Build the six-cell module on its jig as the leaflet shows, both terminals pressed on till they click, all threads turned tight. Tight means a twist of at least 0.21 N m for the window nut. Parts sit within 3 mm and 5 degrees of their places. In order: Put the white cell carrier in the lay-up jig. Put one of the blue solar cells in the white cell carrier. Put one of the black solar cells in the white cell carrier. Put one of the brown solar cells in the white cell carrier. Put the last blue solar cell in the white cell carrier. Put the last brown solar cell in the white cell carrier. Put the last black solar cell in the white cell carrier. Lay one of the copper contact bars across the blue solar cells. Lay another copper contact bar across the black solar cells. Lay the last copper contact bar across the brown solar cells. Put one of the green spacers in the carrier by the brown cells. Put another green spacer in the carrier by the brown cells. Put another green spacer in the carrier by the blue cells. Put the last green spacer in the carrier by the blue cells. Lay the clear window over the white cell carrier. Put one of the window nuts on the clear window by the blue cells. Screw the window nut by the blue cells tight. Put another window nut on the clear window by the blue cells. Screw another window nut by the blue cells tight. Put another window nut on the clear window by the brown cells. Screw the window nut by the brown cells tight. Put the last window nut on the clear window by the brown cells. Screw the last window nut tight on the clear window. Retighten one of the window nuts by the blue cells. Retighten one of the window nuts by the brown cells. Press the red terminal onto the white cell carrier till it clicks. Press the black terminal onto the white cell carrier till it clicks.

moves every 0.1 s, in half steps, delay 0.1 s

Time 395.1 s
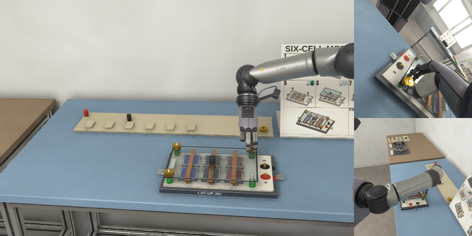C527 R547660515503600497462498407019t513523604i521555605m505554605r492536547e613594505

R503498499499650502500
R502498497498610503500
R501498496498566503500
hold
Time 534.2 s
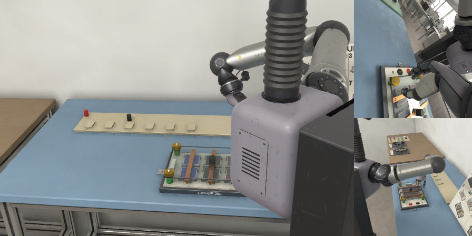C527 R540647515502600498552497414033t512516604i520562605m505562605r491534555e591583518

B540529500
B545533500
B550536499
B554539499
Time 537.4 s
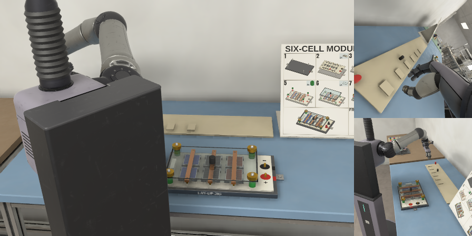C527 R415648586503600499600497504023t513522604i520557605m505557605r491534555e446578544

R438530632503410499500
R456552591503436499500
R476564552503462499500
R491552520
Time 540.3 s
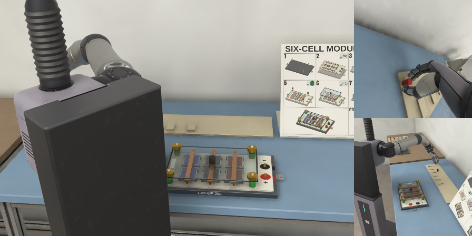C527 R409667602503600501590496544023t513522605i520557606m505557605r491534555e438592544

hold
Rt500505500i500495500m500496501
Rt500506500i500494500
Ri500494500m500495500
Rt500505500i500494500m500494500
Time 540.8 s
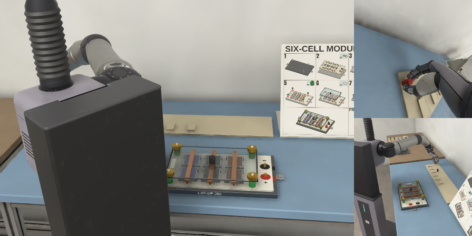C527 R409667602503600501590497544014t513526605i520552606m505553606r491534555e438592544

Rt500503500i500494500m500494500
Rt500500499i500499499m500494499
Rt500506499i500496499m500498499
Rt501513496i499495498m500497498r500500499
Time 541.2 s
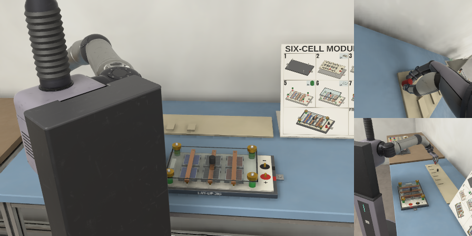C527 R409667602503600501590497544011t513525605i520549606m506548606r491534555e438592544

Rt501515496i499493498m499496498r500500497
R499498497
Rt502513496m499494497
Ri498493497r500500498
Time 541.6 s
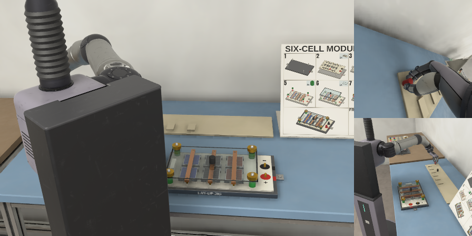C527 R409667602503600501590497544009t512528605i521549606m505549606r492534553e438592544

Ri498492497m500494497r500500498
hold
Rt502513496r500500498
hold
Rr500501498
R499494497
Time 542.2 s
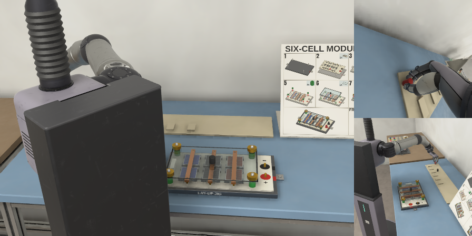C527 R409667602503600501590497544008t512528605i521549606m505549605r492534549e438592544

R499478497
R499456497r500501499
R499426497
R499404497
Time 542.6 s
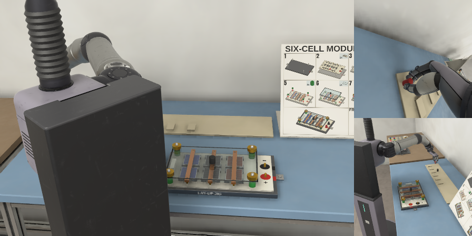C527 R409662602503600501590497544008t512528605i521549606m505549605r491535548e439589544

R499402497
R501416496
R501444496
hold
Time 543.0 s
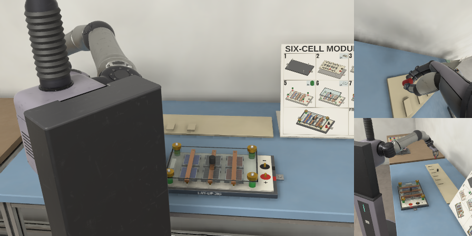C527 R409648602503600502590497544008t512528605i521549606m505549605r491535548e442581544

hold
hold
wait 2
B499501495
B497502486
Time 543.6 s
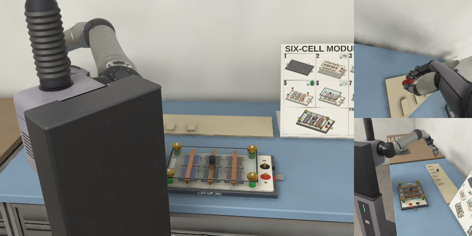C527 R409647602503600501590497544008t512528605i521549606m505549605r491535548e442581543

B494503475
R502496497 B490504465
Rt503514496m500495498r500501499 B487506455
B485507446
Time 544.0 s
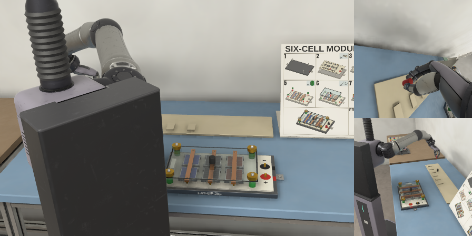C527 R423647601503600501593496537008t512528605i521549606m505549605r491535548e453581539

B484508438
B482509432
Rt502514495i498491497 B480510426
B478511420
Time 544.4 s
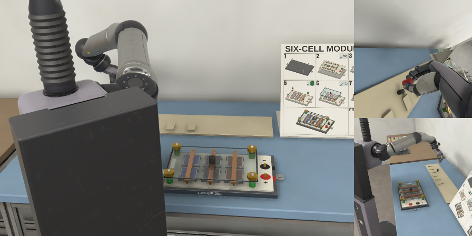C527 R454647595503600500598497520008t513528605i521549606m505549605r491536547e473581528

B478511417
Rt502515495m500494497 B477512415
Ri497490497 B477512414
B477512414
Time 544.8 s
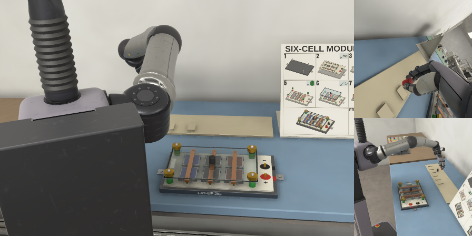C527 R497647575503600500600497493008t513528605i520549606m505549605r491536547e496581508

Ri498490496 B478511417
Rt503516494 B479510420
B480510425
Rt503517494m500493497 B482509431
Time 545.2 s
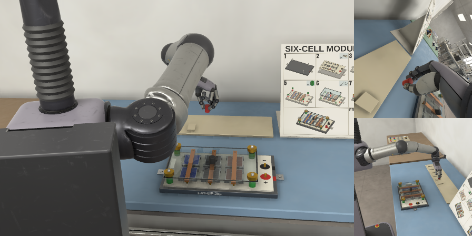C527 R525647552503600499596497473008t513528605i521549606m505549605r491536547e512581485

Ri497489496 B483508438
B485507445
Rm499493497 B488506454
B491505464
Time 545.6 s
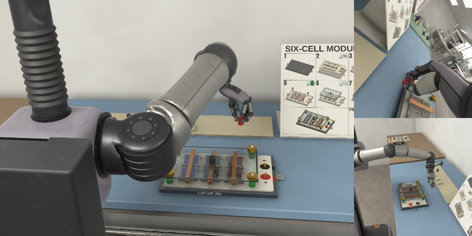C527 R545647530503600498590497457008t513528605i520549606m506549605r491536547e520581466

B493503475
B496502485
B501501494
B512503499
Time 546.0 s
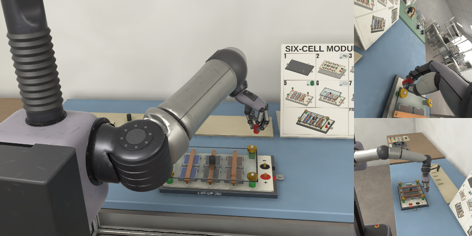C527 R551647520503600498587497451008t513528605i520549606m505549605r491536547e522581461

B526506501
B541509501
B552511500
B558513500
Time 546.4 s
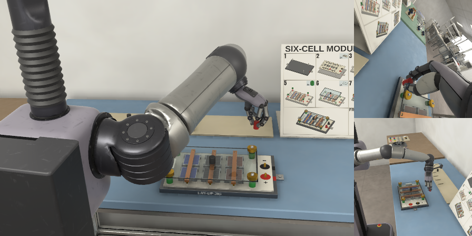C527 R551647532503600499587497452008t513528605i520549606m505549605r491536547e522581476

B558513500
B552512500
B542509500
B527506500
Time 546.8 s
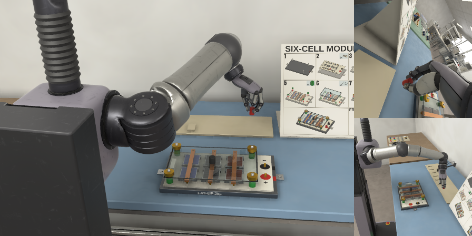C527 R552648556503600498587496451008t513528605i520549606m505549605r491536547e523581498

B512502500
hold
hold
hold
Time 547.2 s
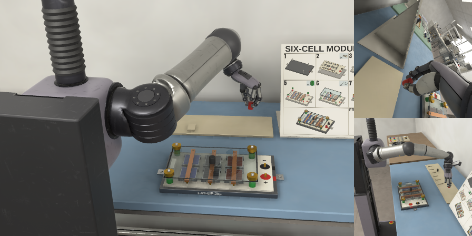C527 R553647560503600498587497451008t513528605i520549606m505549605r491536547e524580500

hold
hold
Rt501517494
hold
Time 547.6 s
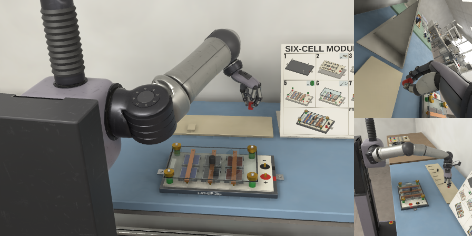C527 R553647561503600498587497451008t513528605i520549606m505549605r491536547e523581501

hold
hold
R498498496500502500500
R495498475500512500500
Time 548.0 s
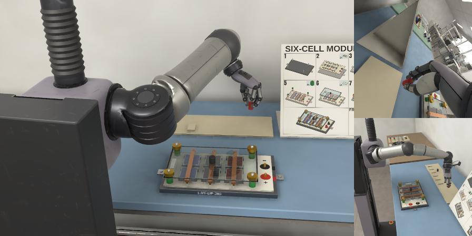C527 R553647561503600498587497451008t512528605i520549606m505549605r491536547e523581501

R495498448500524500500
R491498411500544500500
R491498379500560500500
R488498356500574500500
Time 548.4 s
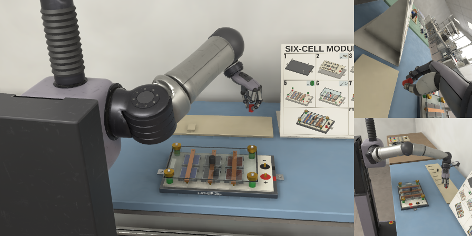C527 R552647552503600498580497440008t512528605i520549606m505549605r491536547e528578495

R487498340500580500500
R487498333500584500500
R486496330497586501500
R486498330497586501500e555486378
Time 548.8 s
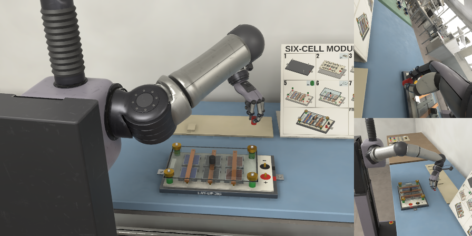C527 R551647528502600498548497412008t512528605i520549606m505549605r491536547e539574479

R485498332497586501500e544482373
R486506337499582502500e539494366
R486516352499576502500e537520365
R486536393499554502500e530536404
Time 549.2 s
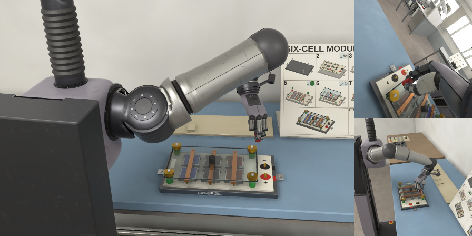C527 R549648500501600498500498400008t512528605i520549606m505549605r491536547e546573459

R489550439497532501500
R493544475497514501500
hold
hold
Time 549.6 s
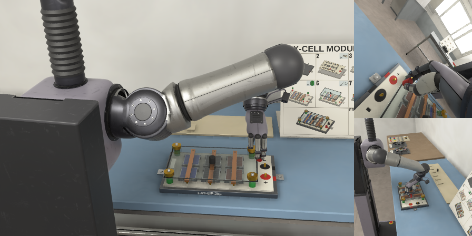C527 R548654492500600497486497401008t512528605i520549606m505549605r491536547e548577453

hold
hold
hold
hold
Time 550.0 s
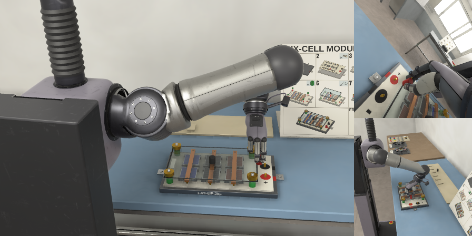C527 R548655492499600497486497401008t512528605i520549606m505549605r491536547e548577453

Rt503517494
hold
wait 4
R506508495498500499500
R514520490497500498500
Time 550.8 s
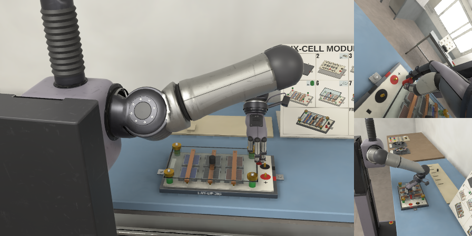C527 R548655492500600497486496401008t513528605i520549606m505549605r491536547e548577453

R520530485495500497500
R522532486495500494500
R515522489
R507512493
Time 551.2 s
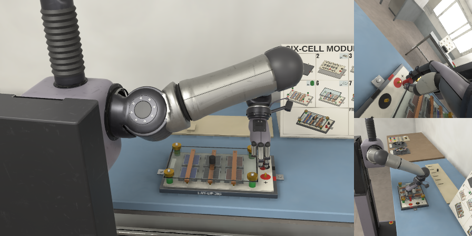C527 R551659490501600494486494401008t513528605i520549606m505549605r491536547e549579454

R502506497
R498504499
R497506501
R497508501
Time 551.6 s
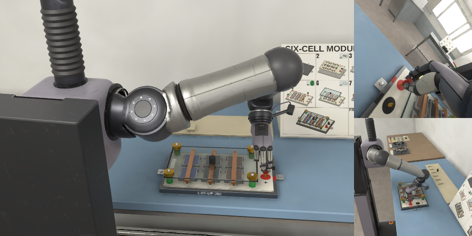C527 R552661489502600494486494401008t513528605i520549606m505549605r491536547e549579455

R497510501
R498514499
R498514499
R498512499
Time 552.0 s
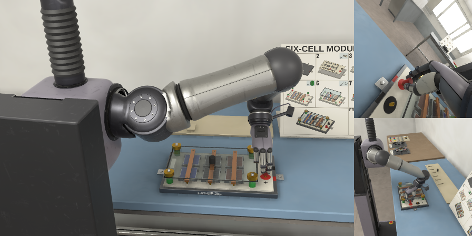C527 R552663489502600494486494401008t513528605i520549606m505549605r491536547e549580456

hold
hold
hold
hold
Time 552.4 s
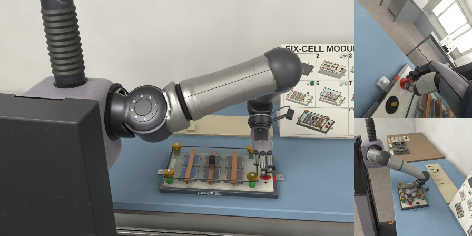C527 R552664489502600494486494401008t513528605i520549606m505549605r491536547e549580456

hold
hold
R498500499
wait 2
R498504499
R498508499
R498512499i498488496m500494498
R498516499
hold
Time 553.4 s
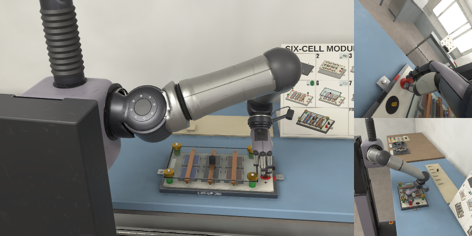C527 R552664489503600494486494401008t513528605i521548606m505548605r491536547e549580457

hold
hold
Ri496488495m500495498
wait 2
R498506499
R498502499
R498498499
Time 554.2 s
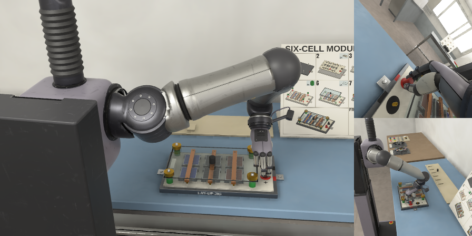C527 R552665489503600494486494401008t513528605i520548606m506548605r491536547e549580457

R498494499
hold
hold
hold
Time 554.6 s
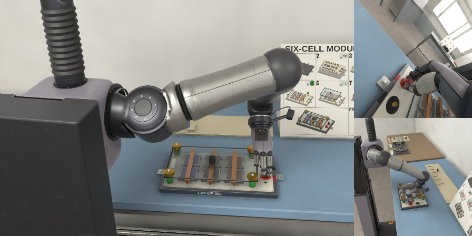C527 R552664489502600494486494401009t512527605i520549606m506549606r491536547e549580456

hold
Rt502509498i499494498m500497499
Rt500501500i500499500m500499500
Rt500499500i500502500m500502500
Rt500498500i499503500m500503500
Rt500497499i500504499m500504499
Rt500494499i500508499m500507499r500499502
Ri500506500m500506500r500499504
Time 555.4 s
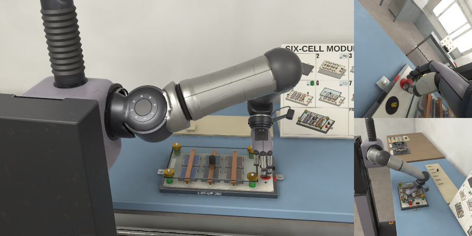C527 R552664489502600494486494401016t512524605i519553606m506552605r491536547e549580456

Rt500498500r500499504
Rr500499505
Rr500499504
Rr500499504
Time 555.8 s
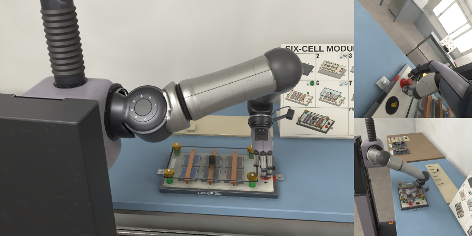C527 R552664489502600494486494401024t512521604i519558606m506557605r492535552e549580456

hold
hold
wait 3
R497474501
R495448504500498500500
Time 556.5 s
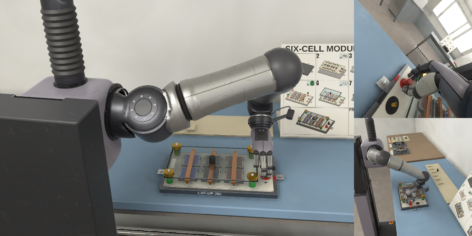C527 R552664489502600494486494401024t512521604i519558606m506557605r492534555e549580456

R479414517500486500500
R458400536500470500500
R426416568500446500500
R400448596500426500500
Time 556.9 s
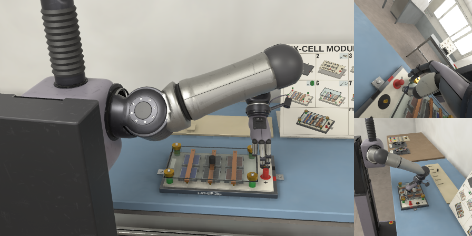C527 R549652492503600494495495400024t512521604i519558606m506558605r492534555e547573456

R380478614499412502500
R369494623499404502500
R363500624501402503500
R363502624501400503500
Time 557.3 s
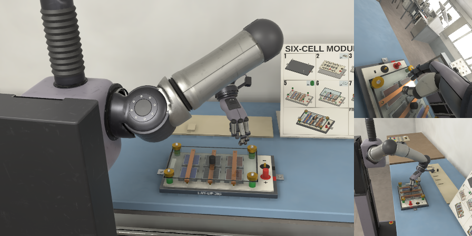C527 R532647510505600496539494408024t512521604i519558606m506558605r492534555e536566477

R363500624501400503500
R366500624499400504500
R366500624501402503500
R366500624501402503500
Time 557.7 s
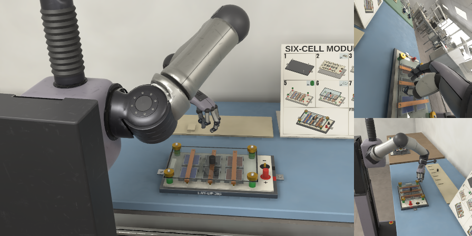C527 R509647532506600498584494447024t512521604i519558606m506558605r492534555e521564494

R365500625501402503500
R365498625501400503500
R366498626501400503500
R367498625501400503500
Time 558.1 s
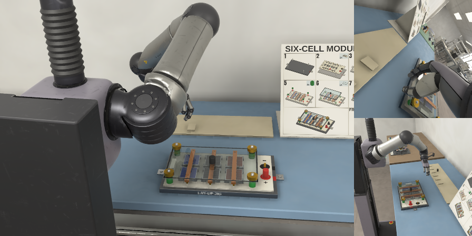C527 R488648551505600500600495497024t512521604i519558606m506558605r492534555e506566505

R369498626502400501500
R369498626502400501500
R369498626502400501500
R372500625502402501500
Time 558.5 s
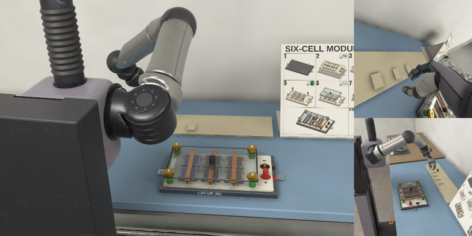C527 R470648568503600501591496542024t512521604i519558606m506558605r492534555e493570511

R384520614502412501500
R400544599503424499500
R433564568503448499500
R464570538503470499500
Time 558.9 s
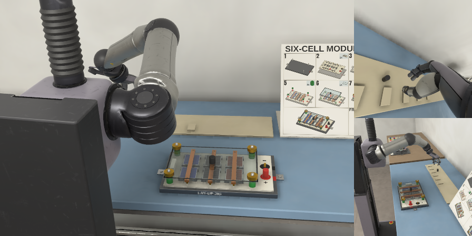C527 R452652585502600502562497578024t512521604i519558606m506558605r492534555e484580515

R489552516
hold
R502510501
hold
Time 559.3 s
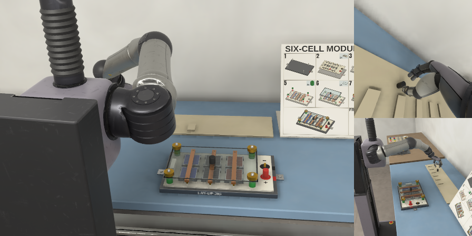C527 R449660589502600503555497583024t512521604i519558606m506558605r492534555e482585516

hold
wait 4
R501498498
hold
hold
